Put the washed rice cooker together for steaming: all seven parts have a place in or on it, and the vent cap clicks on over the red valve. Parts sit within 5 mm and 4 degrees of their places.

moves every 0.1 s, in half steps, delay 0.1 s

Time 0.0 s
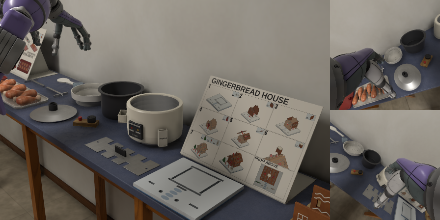C522 R423576573500600500562500579096t515488623i521606624m504606625r487607622e404556484 L362589642500600500438500421096t515512623i521394624m504394625r487393622e283572648

hold
B500499499
B501495496
B503489492
B504483487
B505477484
B506473480
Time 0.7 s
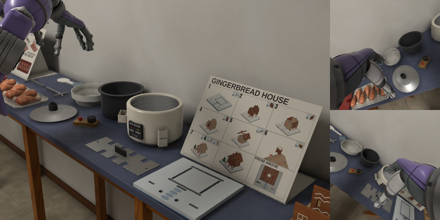C522 R427576569500600500563500577096t515488623i521606624m504606625r487607622e406556480 L367589639500600500437500423096t515512623i521394624m504394625r487393622e289572647

B507469477
B508466475
B508464474
B509461472
B509461471
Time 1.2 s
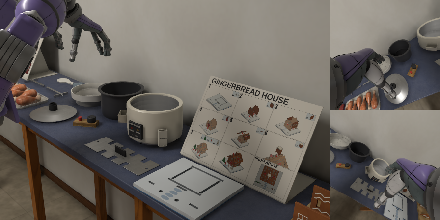C522 R444576552500600500569500572096t515488623i521606624m504606625r487607622e416556465 L391589627500600500431500428096t515512623i521394624m504394625r487393622e313572641

B509461470
B508462472
B508464473
B507467476
B506470478
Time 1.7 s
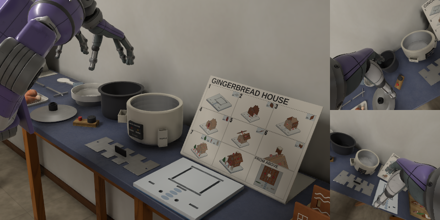C522 R463576529500600500576500565096t515488623i521606624m504606625r487607622e427556445 L418589609500600500424500435096t515512623i521394624m504394625r487393622e341572631

B506475482
B505480485
B504485488
B502490492
hold
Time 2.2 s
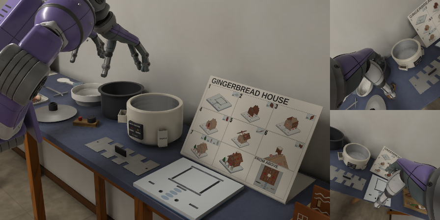C522 R474576513500600500580500560096t515488623i521606624m504606625r487607622e432556432 L434589596500600500420500440096t515512623i521394624m504394625r487393622e359572623

hold
hold
hold
hold
hold
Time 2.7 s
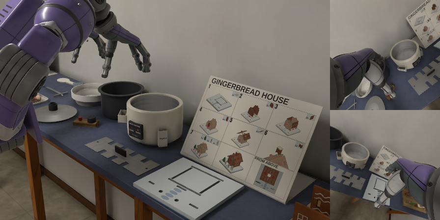C522 R475576512500600500581500559096t515488623i521606624m504606625r487607622e432556431 L435589595500600500420500441096t515512623i521394624m504394625r487393622e360572623

hold
hold
L500510513503502496500t500495501i500505501m500506500r500506500
L499522528505504493500t500489501i500511501m500511500r500511500
L497536549507506487500t500489501i500512501m500512500r500512500
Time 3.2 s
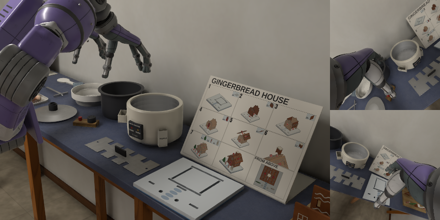C522 R475576512500600500581500559096t515488623i521606624m504606625r487607622e432556431 L435590597501600501419502441096t515509624i521398625m504397625r488397622e360572623

L495546564507508483500t500487500i500512500m500512500r500512500
L497556574509510479500t500488500i500511500m500512500r500512500
L496562582511510478500t500488500i500511500m500512500r500512500
L496564586513510477500t500487500i500511500m500512500r500512500
L495566589513512477500t500496500i500501500m500501500r500505500
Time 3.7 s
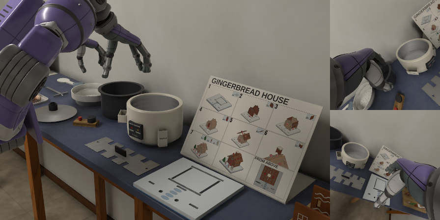C522 R475576512500600500581500559096t515488623i521606624m504606625r487607622e432556431 L434603614518598509416519449058t515490624i521417626m504417625r488416622e345587631

L496564586513512477500t501483498i500509499m500504499r500505500e411560507
L495564584513510477500t500499500i500504500m500504500r500503500
L496564586512510476500t500498500m500505500r500503500
L498566585510512476500t500496500i500503500m500501500
L499560578509510479500t500501500i500501500m500501500r500501500
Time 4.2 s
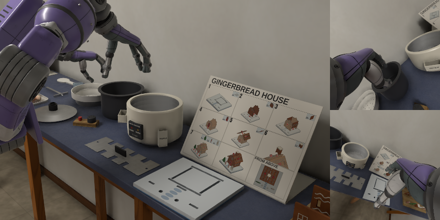C522 R475576512500600500581500559096t515488623i521606624m504606625r487607622e432556431 L434619637538591517418541461042t515481624i521424626m504424625r488423622e324602632

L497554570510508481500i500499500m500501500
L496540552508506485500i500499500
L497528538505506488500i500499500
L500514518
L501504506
